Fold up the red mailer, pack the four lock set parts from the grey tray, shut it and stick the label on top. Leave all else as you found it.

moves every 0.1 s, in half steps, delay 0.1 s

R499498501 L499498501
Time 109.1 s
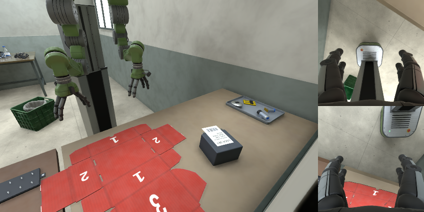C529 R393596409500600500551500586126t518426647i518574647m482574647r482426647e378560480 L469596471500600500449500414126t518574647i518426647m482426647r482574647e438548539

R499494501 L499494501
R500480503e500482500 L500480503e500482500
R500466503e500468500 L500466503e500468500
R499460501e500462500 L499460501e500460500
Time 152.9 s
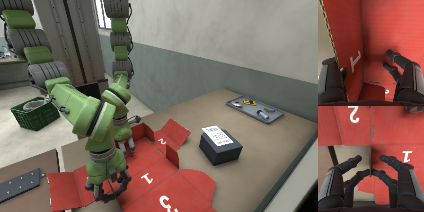C529 R467605314500600499579500561042t519471647i518529646m482506641r482493642e412539367 L462615364495600505561507421071t519544647i518457647m482457647r482540646e454553436

hold
Lr500530498
Lt499503501
Lr500525499
Lr500524499
hold
Lr500523499
Lt499502500
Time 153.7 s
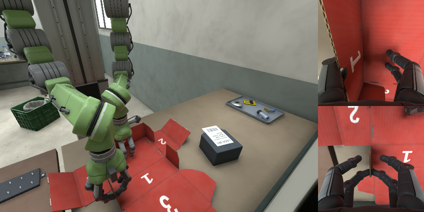C529 R467605314500600499579500561042t519471647i518529646m482506641r482493642e412539367 L462615364495600505561507421070t518543647i518457647m482457647r482545646e454553436

Lt499502501r500522500
R503502494
Lm500500501r500521500
hold
Lr500521500
hold
R503500497 Lm500502500r500520500
R499492504503502500500
R491484511 Lt499503500
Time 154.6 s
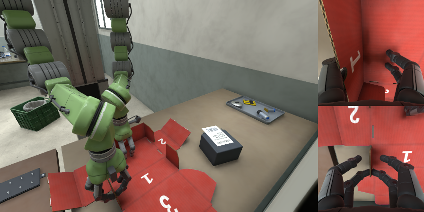C529 R467605314500600500579500561042t519471647i518529646m482506641r482493642e412539367 L463615364495600505561506421070t518543647i518457647m482456647r482544646e454553436

R487482516 Lm500502499
R484484521 Lr500519500
R484486524 Lr500518501
R483488525
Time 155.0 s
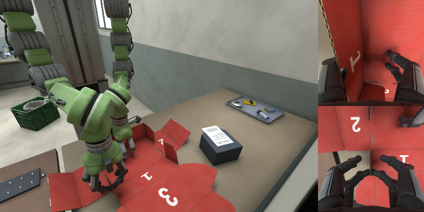C529 R464601318501600500580499560042t519471647i518529646m482506641r482493642e409542370 L463615363495600504561506421070t518543647i518457647m482458646r482545646e454553436

R482492527
R483496525 Lt500502500r500517501
R490500516
R496502504 Lr500516501
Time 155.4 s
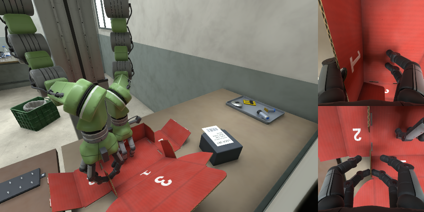C529 R460599324501600500580500560042t519471647i518529646m482506641r482493642e405545375 L463615363495600504561506421070t518543646i518457647m482458646r482545646e454553436

Lm500500501
hold
R500502500 Lr500515502
R491502508
R484504518501502501500
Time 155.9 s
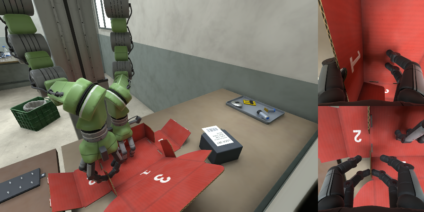C529 R460599324500600500580500560042t519471647i518529646m482506641r482493642e404546376 L463615363495600504561506421070t518543646i518457647m482456647r482545646e454553436

R482506524 Lm500502500r500514502
R480508525 Lt500501501
R480512525
R480514525 Lm500502500r500514502
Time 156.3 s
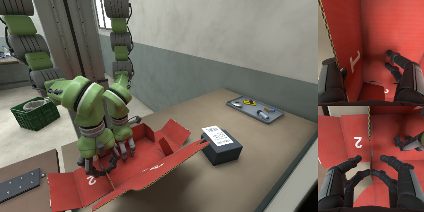C529 R456599329500600500580500560042t519471647i518529646m482506641r482493642e399549381 L463615363495600504561506421070t518543647i518457647m482457647r482544646e454553436

R482518524
R482522524
R484524521 Lr500513502
R486528520
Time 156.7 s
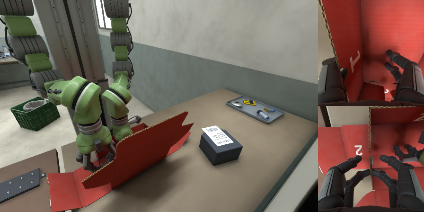C529 R453601334500600500580500560042t519471647i518529646m482506641r482493642e396551384 L463615363495600504561506421070t518543647i518457647m482457647r482544647e454553436

R490530516 Lt500501500
R494532508 Lr500512502
R497534503
R499534499 Lr500511502
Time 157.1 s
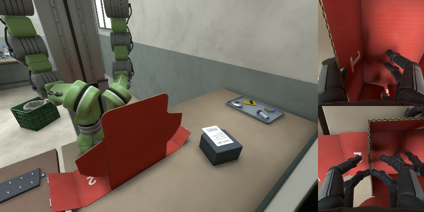C529 R450606338500600500580500560042t519471647i518529646m482506641r482493641e393553387 L463615363495600504561506421071t518544647i518457647m482457647r482545647e454553436

R500534497501500501500 Lt500497500i500505500m500506500r500498501
R499534499 Lt500493499i500510499m500510499r500491500
R499526499
Lt500494500i500507499m500508499r500491500
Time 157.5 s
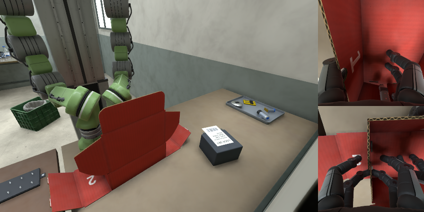C529 R450610338501600499580500560042t519471647i518529646m482506641r482493641e392554388 L463615363495600504561506421065t518542646i518461646m482461646r482544646e454553436

Lm500505500
Lt500497501i500503500m500503500r500494501
Rt500511499i500490500 Lt500499500i500500501m500501500r500497501
Rt500523497i500485498 Li500499500m500499500r500498501
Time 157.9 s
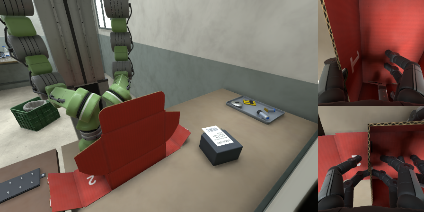C529 R450610338501600500580500560042t519471647i518529646m482506641r482493641e392555388 L463616363496600505561507421060t518540646i518464646m482464646r482542645e454553435

Rt500524495i500483495 Lt500500501i500498500m500498500r500499501
Rt500523493i500483494 Lt500501501i500498500r500499502
Rt500514495i500485495 Li500498500m500499501r500500502
Rt500511496i500487496 Li500498500m500499501
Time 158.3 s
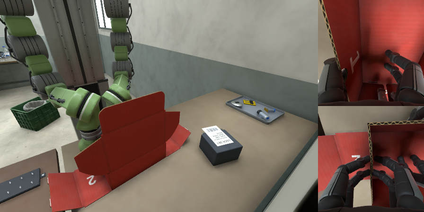C529 R450610338501600500580500560000t519497642i518512643m482506641r482493641e392555388 L463616363496600505561507421063t518541645i518462646m482461646r482542645e454553435

Rt500515493i500486495
Rt499519490 Lt500501501
Li500499500r500500502
hold
